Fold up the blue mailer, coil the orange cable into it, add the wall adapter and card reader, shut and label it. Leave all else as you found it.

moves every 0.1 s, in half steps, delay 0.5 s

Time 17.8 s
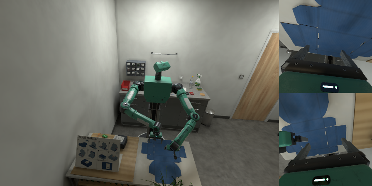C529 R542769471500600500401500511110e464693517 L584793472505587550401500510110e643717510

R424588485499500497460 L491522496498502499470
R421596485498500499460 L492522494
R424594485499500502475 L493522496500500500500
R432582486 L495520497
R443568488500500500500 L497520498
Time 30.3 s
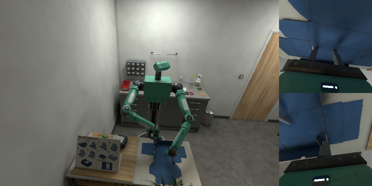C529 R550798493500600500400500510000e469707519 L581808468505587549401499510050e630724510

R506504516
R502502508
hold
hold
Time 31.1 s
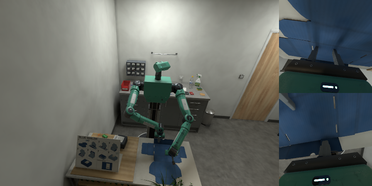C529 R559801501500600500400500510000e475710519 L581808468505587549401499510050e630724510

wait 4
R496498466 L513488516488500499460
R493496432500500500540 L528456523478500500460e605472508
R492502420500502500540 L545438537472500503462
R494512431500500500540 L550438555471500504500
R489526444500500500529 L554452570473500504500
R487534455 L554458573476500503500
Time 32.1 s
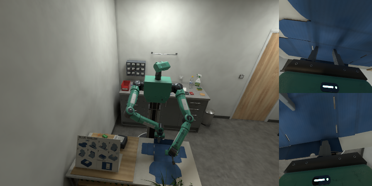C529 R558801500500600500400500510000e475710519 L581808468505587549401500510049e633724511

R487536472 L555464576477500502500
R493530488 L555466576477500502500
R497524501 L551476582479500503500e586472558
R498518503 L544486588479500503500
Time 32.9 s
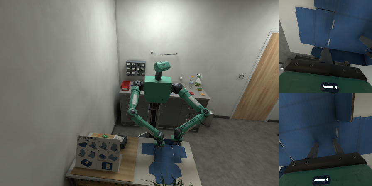C529 R555809479500600501401500511050e482714519 L602790492502599513401501510000e683711529

L503550481
L510512461
L509486451
L505482450e490484479
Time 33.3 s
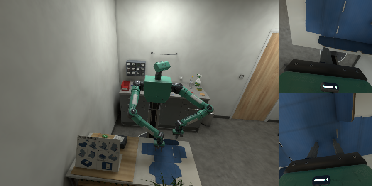C529 R555809479500600500401500511050e482714519 L609793509500600501401500510000e692712540

L490480450e482490473
L478480451
L463484455
L448488460
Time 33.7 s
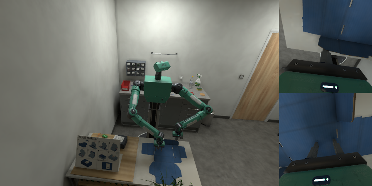C529 R555809479500600500401500511050e482714519 L610801504500600500401500510000e690714539

L440494474
L437498486
L440502500
L443506512
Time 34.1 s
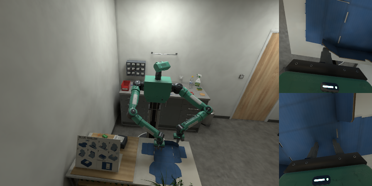C529 R555809479500600500401500511050e482714519 L608798494500600500401500510000e685713533

L450510524e466514482
L457514531
L467512535
L478512536
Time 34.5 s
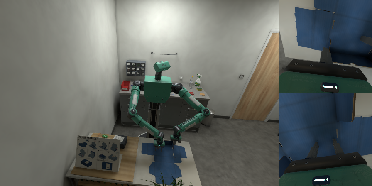C529 R555809479500600500401500511050e482714519 L596797490500600500401500510000e676717526

L488508525
L494506515
L503494478
L513484439500500500520
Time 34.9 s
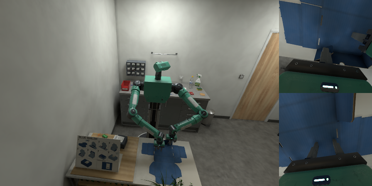C529 R555809479500600500401500511050e482714519 L586799495500600500401500510000e671720524

L525480413
L538484412
L549490417e506476492
L558496421
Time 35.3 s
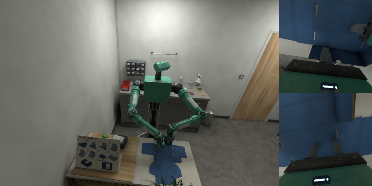C529 R555809479500600500401500511050e482714519 L584801499500600500401500510000e670721524

L562502426
L564506427
L566512431
L566518434
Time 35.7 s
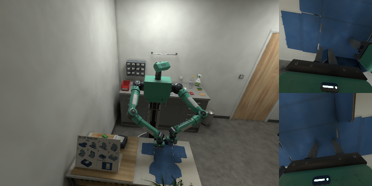C529 R555809479500600500401500511050e482714519 L592797480500600500401500510020e671717522

L569522438
L567524439e490498491
L548518458e490498491
L518506481498500499500e492502494
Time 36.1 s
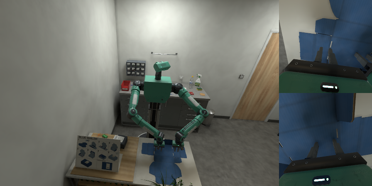C529 R555809479500600500401500511050e482714519 L605798465499600500401499510020e672714522

hold
hold
hold
hold
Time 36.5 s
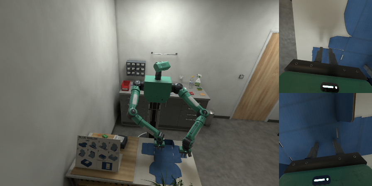C529 R555809479500600500401500511050e482714519 L617803454499600501401499510020e671714521

hold
L498502499
hold
hold
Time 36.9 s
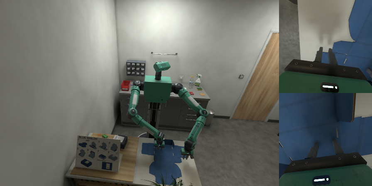C529 R555809479500600500401500511050e482714519 L618803453500600500401500510020e671715521

hold
L496514502
L493530503
L493538503
L492532502
L483520503
L472506505
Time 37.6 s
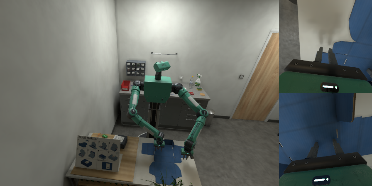C529 R555809479500600500401500511050e482714519 L618804452500600500401500510020e671715521

L472498505
L481490504
L481478504
L479468503501502503500
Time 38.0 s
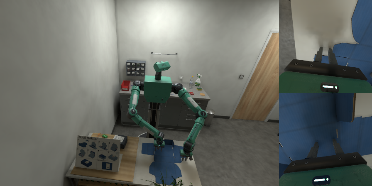C529 R555809479500600500401500511050e482714519 L617810453500600500401500510020e668718521

L473462504
L471458504
L462460506e493482486
L452464506
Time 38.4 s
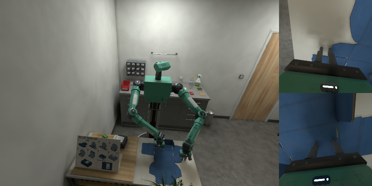C529 R555809479500600500401500511050e482714519 L615809453501600500400501510018e668718521

L442470507
L434478508
L428492510
L431508509
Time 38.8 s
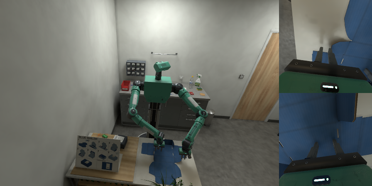C529 R555809479500600500401500511050e482714519 L612801453501600500401501510019e668714520

L435520507
L441512506
L445518506
L452526506
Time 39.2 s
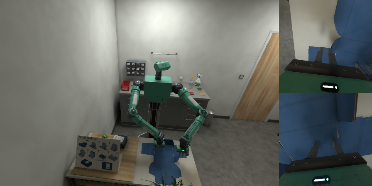C529 R555809479500600500401500511050e482714519 L603793454500600499401501510019e665712517

L462534506
L471536504e467514495
L482536502
L487532501
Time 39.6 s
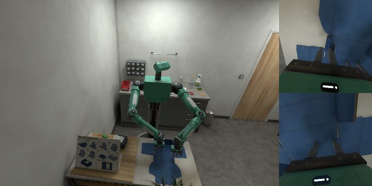C529 R555809479500600500401500511050e482714519 L589797456500600500401500511020e656716514

L492526502
R498518503498500499500 L497510501500504500520
R501504503493500500500 L508474506500528500500
R505490503487500501530 L514442512500554500540
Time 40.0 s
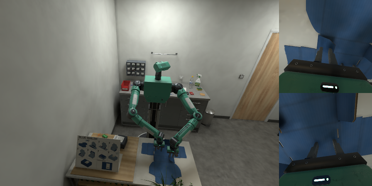C529 R555809479500600500401500511050e482714519 L583804457500600500401500511020e650719513

R516486501476500503500 L518432510503568499540
R525484502469500503534 L518440510504572501540e524460492
R527490503464500503500 L519452508504572501530e517464492
R521496502466500504500 L521456505504574501500
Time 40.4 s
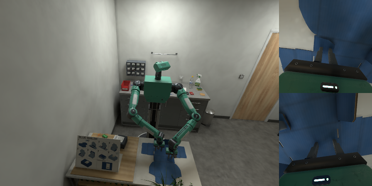C529 R555809479500600499401500511050e482714519 L582807457500600500401500513035e650720513

R512506501479500503500 L518464502506574502500
R502514501 L518472498508574503500
R497520501498500499500 L515488496508572503500
R496522502 L515500496508572503500
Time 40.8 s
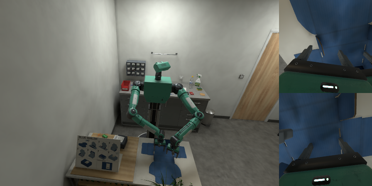C529 R560807478497598479401500511096e483711518 L586794458500600502423499563110e657712512

R496524502 L515520496509574504500e485502494
L516534491509568504500e477506492
L508528491506544502500
hold
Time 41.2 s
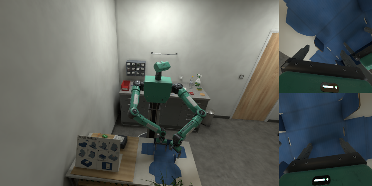C529 R561808478496595469401500511096e485712518 L590788458500600507465494594110e659708512

hold
hold
hold
R496526502 L501518506
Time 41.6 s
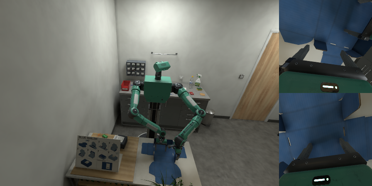C529 R561809478496595469401500511096e485712518 L593793457501599512509488599110e656709511

L503536514
L503532521
L503512521
L501494520
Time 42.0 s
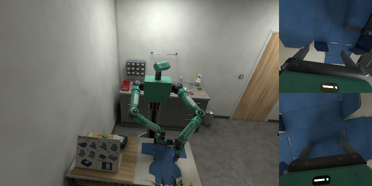C529 R561809478496595469401500511096e485712518 L593793457501599512511488599110e656709511

L502484523
L503476528503500499500
L502476533507500500500
L503480538510500500500
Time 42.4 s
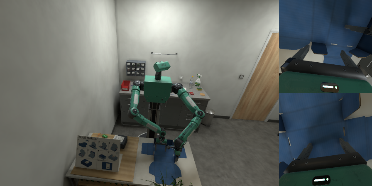C529 R561809478496595469401500511096e485712518 L594798460501599512510488599110e657711512

L503484546513500499500
L505488547513500499500
L505494547
L504502544508500498500e513498506
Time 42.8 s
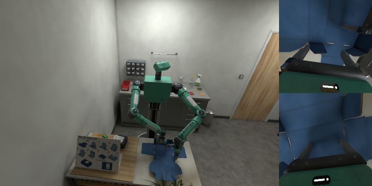C529 R561809478496595469401500511096e485712518 L594794463501599511510489599110e662709514

L504508544506500499500e513498506
L503516538500500500500
L504522537496502499500
L504522529496502499500
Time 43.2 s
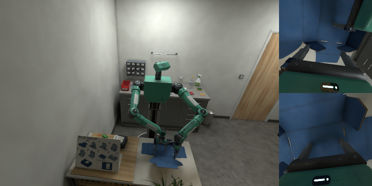C529 R561809478496595469401500511096e485712518 L595790472501599516510484598110e666708516

L503522521497500501500
L502522508497500501500
L502524501497500501483
L502524494496500499500
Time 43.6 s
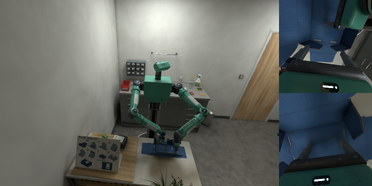C529 R561809478496595469401500511096e485712518 L595791478501599514510486598110e670708518

R496520502506500499460 L500524493493500500481
R492486504518500498460 L498528492490500500500
R485446504532500495460 L500524493493500500488
R475410505535500495460 L501524496
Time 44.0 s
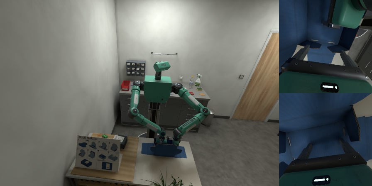C529 R561809478496595469401500511096e485712518 L596792481500600507511493599108e672708520

R462406513535500495460 L500518500500500500500
R437432518527500496465
R414462517518500498500
R397488517
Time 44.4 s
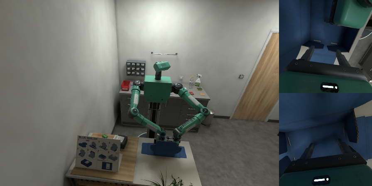C529 R560804479497598480401500511056e483710517 L596795479500600500511500599063e673709520

R393502515
R398518515
R400530512
R403542514
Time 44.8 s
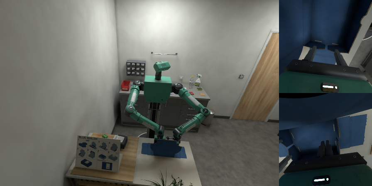C529 R548790482500600498401500511000e469702517 L596795478499600498511502599064e673709521

R405546513
R407548512
R415546512
R444530508
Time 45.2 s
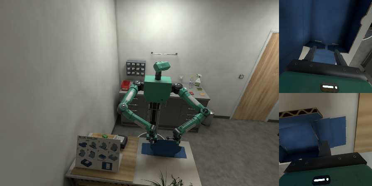C529 R530792484500600500401500511000e452701524 L596795478499600498511502599064e673709521

R479510503
hold
hold
hold
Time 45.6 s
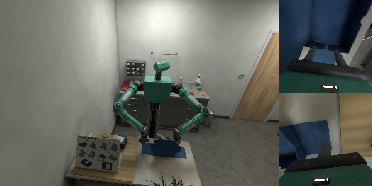C529 R510801487500600500401500511000e440703531 L596795478499600498511502599064e673709521

hold
R503512499 L502520504
R506526499500498500500 L502522504504500498506
R506534499 L502524504
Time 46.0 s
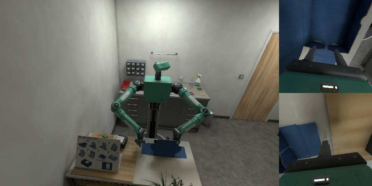C529 R505804487500600500401500511000e438704533 L595795478499600498510502599064e673709521

R506532499 L503526507503500499512
R513522499 L503526507
R518508498 L503528509506500499508
R519498496 L503528509
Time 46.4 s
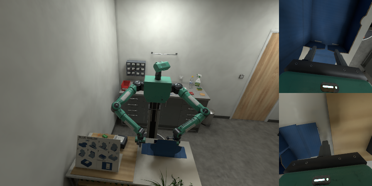C529 R506807487500600500401500510000e439705532 L595795478500600498510502599068e673709521

R518490498
R509478497 L508530510503500499500
R511468498
R516466498 L508530510
